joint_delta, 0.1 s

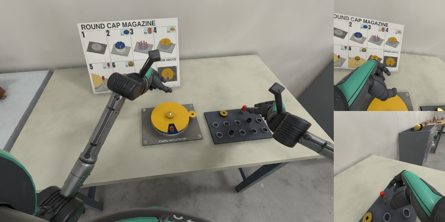R joints 41 59 -65 115 4 -60 138, 537 -206 83, 55 45 -71, 64 -77 0, 15, tips 15 26 124, 15 67 126, 6 44 74, -10 40 66, -22 39 60. L joints 7 12 -11 122 6 -68 68, 520 127 145, 40 -59 -71, -82 -57 1, 25, tips 15 -19 125, 15 -75 125, 6 -44 74, -10 -40 66, -22 -39 60. Torso joints 341. Base. Head 13 49. Camera 93 19 532, 61 15 -77, 23 -97 -1

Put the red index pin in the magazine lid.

R499487499483494506499501t500499500i500501500m500500500r500500500l500500499 L501500500499501500499501t500500499i500500500m500500500r500500500l501500500
